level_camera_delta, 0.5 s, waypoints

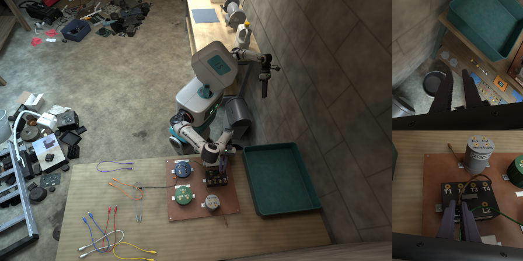R 248 1316 489, -8 73 -68, -99 0 12, 11. L 561 1138 995, 14 82 -56, -56 -40 -73, 20. Base. Camera 1411, 5 86 52, 100 -6 0

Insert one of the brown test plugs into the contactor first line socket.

R500502499498500500489 L500500499500500500500 B500500500
